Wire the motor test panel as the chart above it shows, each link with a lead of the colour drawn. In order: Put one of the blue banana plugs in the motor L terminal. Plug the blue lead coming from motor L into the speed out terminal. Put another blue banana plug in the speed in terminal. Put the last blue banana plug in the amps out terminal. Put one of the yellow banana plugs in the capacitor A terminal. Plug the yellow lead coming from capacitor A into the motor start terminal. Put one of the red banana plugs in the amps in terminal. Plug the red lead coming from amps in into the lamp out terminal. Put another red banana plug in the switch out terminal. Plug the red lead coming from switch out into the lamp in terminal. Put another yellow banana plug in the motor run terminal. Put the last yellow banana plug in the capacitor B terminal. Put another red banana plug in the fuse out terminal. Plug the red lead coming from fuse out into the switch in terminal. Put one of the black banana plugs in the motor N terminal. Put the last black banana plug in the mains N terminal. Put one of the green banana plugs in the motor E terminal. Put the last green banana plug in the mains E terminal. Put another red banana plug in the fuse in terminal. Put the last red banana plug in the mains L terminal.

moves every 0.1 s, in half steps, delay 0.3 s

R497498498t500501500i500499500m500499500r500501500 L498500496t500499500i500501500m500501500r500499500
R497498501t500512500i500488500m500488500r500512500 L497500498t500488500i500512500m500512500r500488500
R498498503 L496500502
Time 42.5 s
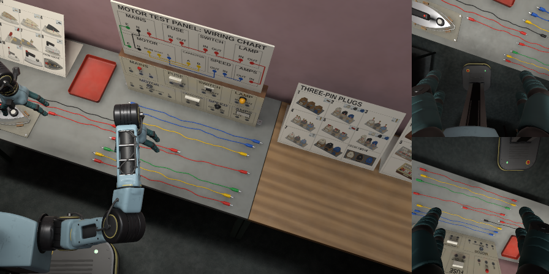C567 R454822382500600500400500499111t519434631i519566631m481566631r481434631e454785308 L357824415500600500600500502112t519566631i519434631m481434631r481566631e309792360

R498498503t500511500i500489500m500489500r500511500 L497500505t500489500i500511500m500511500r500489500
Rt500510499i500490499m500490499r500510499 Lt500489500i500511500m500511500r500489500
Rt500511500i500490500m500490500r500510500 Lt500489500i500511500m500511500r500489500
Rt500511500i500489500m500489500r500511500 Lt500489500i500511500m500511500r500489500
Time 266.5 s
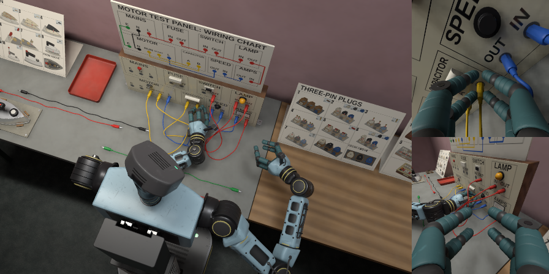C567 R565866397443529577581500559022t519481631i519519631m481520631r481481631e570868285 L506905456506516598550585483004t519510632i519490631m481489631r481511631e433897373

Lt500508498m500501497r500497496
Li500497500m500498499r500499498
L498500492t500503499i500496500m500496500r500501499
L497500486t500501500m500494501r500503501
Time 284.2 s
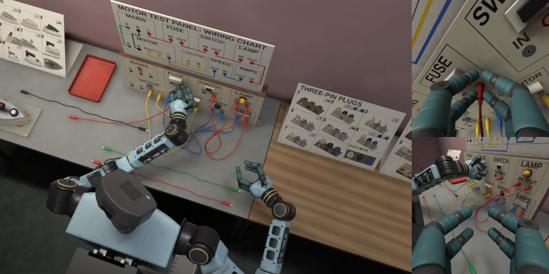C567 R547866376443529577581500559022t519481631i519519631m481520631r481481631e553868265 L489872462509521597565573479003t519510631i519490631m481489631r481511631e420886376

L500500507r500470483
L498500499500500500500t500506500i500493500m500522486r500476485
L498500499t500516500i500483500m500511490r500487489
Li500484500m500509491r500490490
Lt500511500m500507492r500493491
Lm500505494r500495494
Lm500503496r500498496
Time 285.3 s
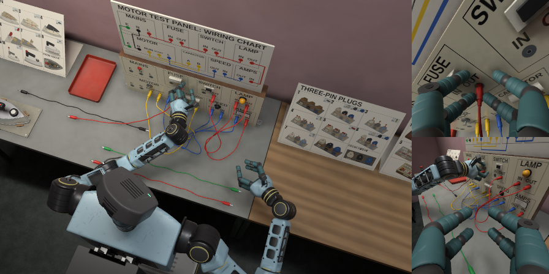C567 R547867377443529577581500559022t519481631i519519631m481520631r481481631e553868264 L490872462509521597565573478033t519526631i519477631m481486626r481512626e420886376

R508500524 L494498491i500495501m500492504r500511505
R515500543 L493492478i500495501m500491504r500510504e492504497
R520502556 L488484461498504496500i500495501m500492503
R518500553 L477470444494516487500
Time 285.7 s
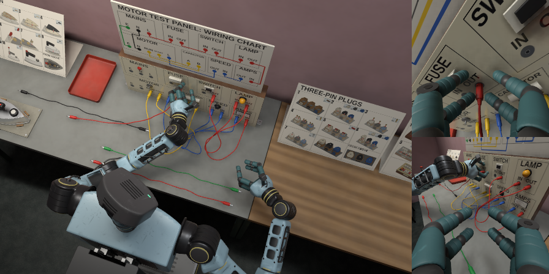C567 R547867377443529577581500559022t519481631i519519631m481520631r481481631e554868265 L490872461509521597564573478035t519526631i519475631m481484627r481516627e420886376

R515500539 L465460434489530476500i500501499
R506498520 L449452435485540468500i500503499m500499500
L438450442483546465500e409528481
R497498501 L430452454480546465500i500502500e402516493
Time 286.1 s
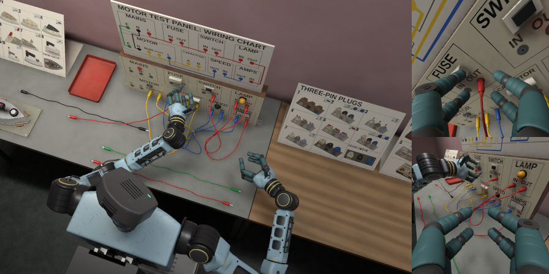C567 R551867386443529577580501560022t519481631i519519631m481520631r481481631e560865272 L488870456512522597566571475039t519526631i519471632m481475631r481525631e417888374

L426456463477548466500
L421460472475548469500
L416464478472550470500t500495500i500505500m500505500r500495500
L410468484471548471500
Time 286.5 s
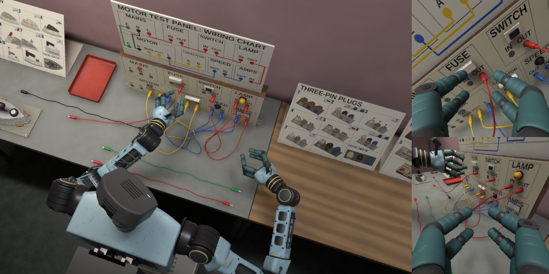C567 R552867389443529577580500559022t519481631i519519631m481520631r481481631e562864274 L481863446537526589569557455037t519526631i519473631m481474631r481526631e403894370

L407470489469548475500t500495500i500505500m500505500
L402474493467548478500i500504499m500504499r500496499
L397476497465548480500t500489496i500517494m500517494r500483494
L396480501467544481500t500495499i500508498m500508498r500493498
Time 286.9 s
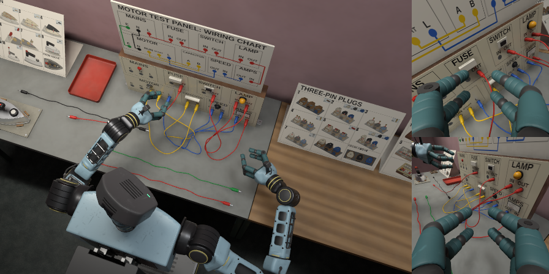C567 R552867389443529577581500559022t519481631i519519631m481520631r481481631e562864274 L467857441568529567559532426030t519523631i519477631m481477631r481523631e384892370

L402484503471538486500t500489496i500517494m500517494r500484494
L421488503481526490500t500505502i500493503m500492503r500508503
L440492504
L464496500r500511504
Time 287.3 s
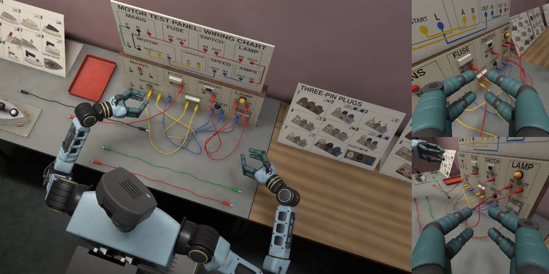C567 R552867389443529577581500559022t519481631i519519631m481520631r481481631e562864274 L450853440587531540539509408011t519514629i519488628m481488628r481512628e370887371

hold
hold
hold
hold
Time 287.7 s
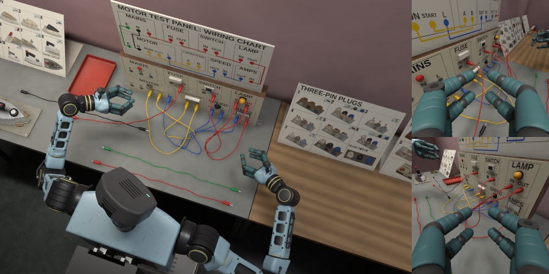C567 R552867389443529577581500559022t519481631i519519631m481520631r481481631e562864274 L439852440592529527528500404019t519518631i519483630m481483631r481517630e366885371

B501507500
B503518500
B506531500
B508543501
B509553501
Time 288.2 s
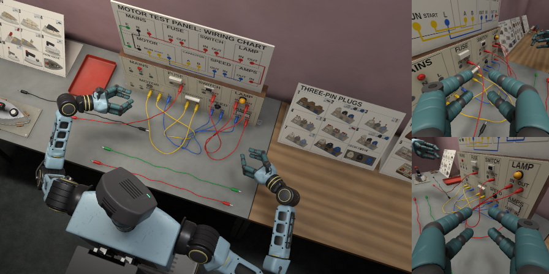C567 R551867389443529577581500559022t519481631i519519631m481520631r481481631e561864274 L438851440592530527528500404022t519519631i519481631m481481631r481519631e365885371

B510559500
R499498497 B511562500
B511563500
B510561501
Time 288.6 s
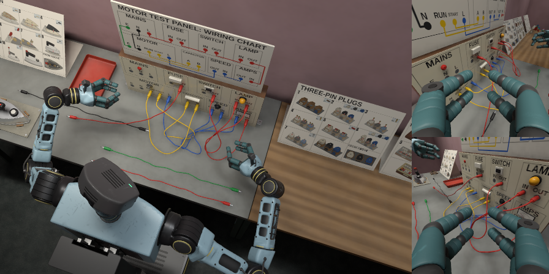C567 R536867398443529577580500559022t519481631i519519631m481520631r481481631e547864283 L423852449592530527528500404022t519519631i519481631m481481631r481519631e350885379

B510556501
B509548501
B506537500
R505500496500500500500 B504525500
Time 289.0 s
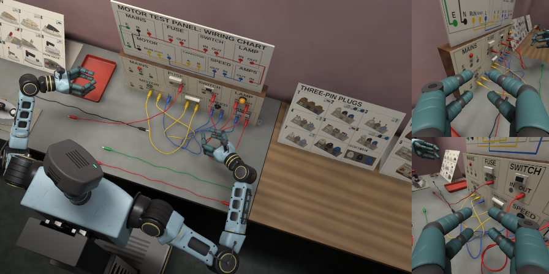C567 R512867411443529577580500559022t519481631i519519631m481520631r481481631e523864296 L399852461592529527528500404022t519519631i519481631m481481631r481519631e326885392

B502512500
hold
hold
hold
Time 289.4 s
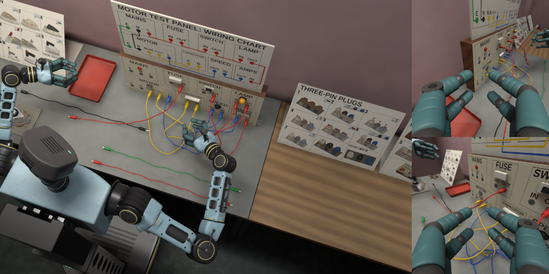C567 R496867419443530577580500559022t519481631i519519631m481520631r481481631e508864304 L383852470592529527528500404022t519519631i519481631m481481631r481519631e311885400

hold
hold
R482506502
R462514506
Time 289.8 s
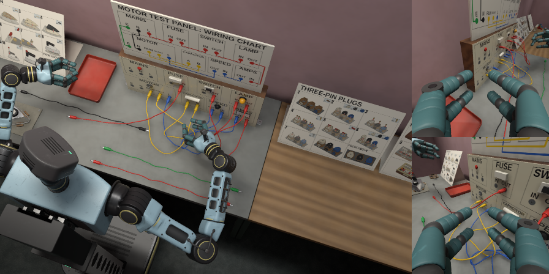C567 R497867419443529577580500559022t519481631i519519631m481520631r481481631e508864304 L384851469592530527528500404022t519519631i519481631m481481631r481519631e311885400

R427528516
R397538526
R372546531e516486515
R358546534
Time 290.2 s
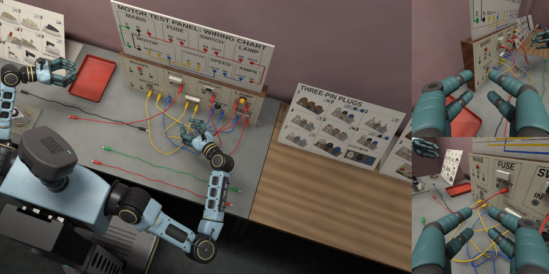C567 R495868420443530577580500560022t519481631i519519631m481520631r481481631e507864304 L383852470592529527529500404022t519519631i519481631m481481631r481519631e311885400

R354544533500496500500
R354540533498492499500e535490578
R354538533498488499500e508534589
R353534535497484498500e477580593
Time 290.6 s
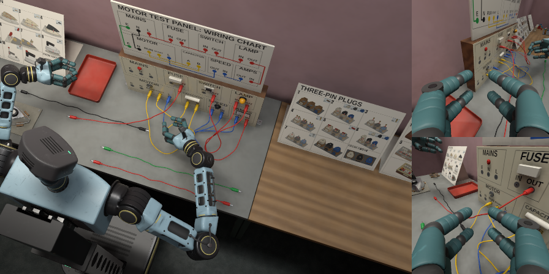C567 R474876425443530577580500559022t519481631i519519631m481520631r481481631e510862307 L383852470592529527529500404022t519519631i519481631m481481631r481519631e311885401

R350530535498480496500e449606596
R349528537496478495500e431606601
R350526538496478495500
R349524540496476495500
